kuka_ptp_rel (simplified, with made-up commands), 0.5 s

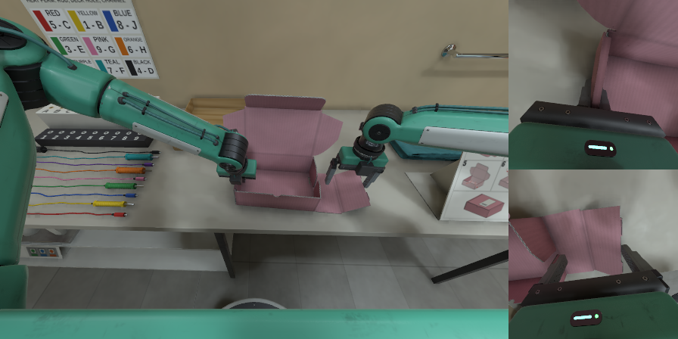R joints 112 58 -118 119 96 -76 62, 498 -289 60, 0 2 -100, -10 -99 -2, 107. L joints 112 19 -125 115 73 -56 96, 544 44 20, 37 -4 -93, -10 -99 0, 9. Torso joints 519. Base. Head 0 47. Camera 131 -2 510, 68 0 -73, 0 -100 0

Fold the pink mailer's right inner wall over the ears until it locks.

R: PTP_REL {A1 1.81, A2 -3.19, A3 0.94, A4 -0.17, A5 2.64, A6 -0.69, A7 2.41}
R: GRIP(105.4)
L: PTP_REL {A1 -0.02, A2 -0.11, A3 0.02, A4 -0.05, A5 0.02, A6 -0.05, A7 0.04}
L: GRIP(4.7)
